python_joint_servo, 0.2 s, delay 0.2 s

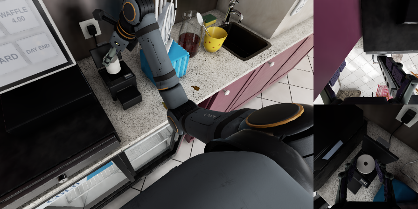R joints 35 6 106 27 -108 156, 616 -164 174, 46 33 -82, 60 -80 2, 54. L joints 4 133 121 129 -72 23, 407 335 260, 1 1 -100, -1 -100 -1, 106. Torso joints 728. Camera 132 -39 565, 45 -31 -83, -56 -83 1
right.servo_j([0.603, 0.102, 1.846, 0.467, -1.890, 2.729])
right.gripper.move(0.054)
left.servo_j([0.067, 2.314, 2.111, 2.246, -1.257, 0.405])
left.gripper.move(0.106)
torso.move(0.728)

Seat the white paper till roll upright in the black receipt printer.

right.servo_j([0.534, 0.132, 1.855, 0.499, -1.830, 2.723])
right.gripper.move(0.045)
left.servo_j([0.067, 2.313, 2.112, 2.245, -1.258, 0.405])
